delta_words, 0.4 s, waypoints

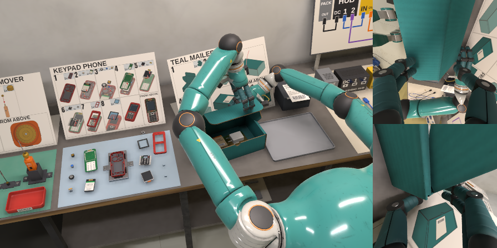R 130 1038 1128, -75 57 -34, -52 -82 -23, 25, tips 0 -21 145, 12 21 146, -12 21 147. L 140 866 1009, 19 98 2, -36 5 93, 75, tips 0 47 146, 12 -45 147, -12 -46 146. Base. Camera 1096, -4 69 72, 100 6 0

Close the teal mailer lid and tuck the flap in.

R right 0 close 1t500500500i500500501m500499500 L right 4 down 45 near 11 tipaway 0 open 1t500500500i500500500m500501500
